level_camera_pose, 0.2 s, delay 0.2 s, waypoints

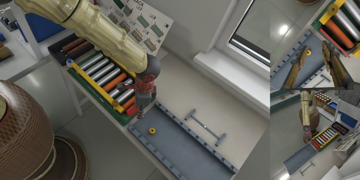R 60 743 387, -1 100 0, 1 0 100, 42. Camera 1694, 5 84 55, 100 -6 0
R515686347499600500501500600042

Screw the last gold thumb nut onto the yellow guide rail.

R532694338499600501434499575042
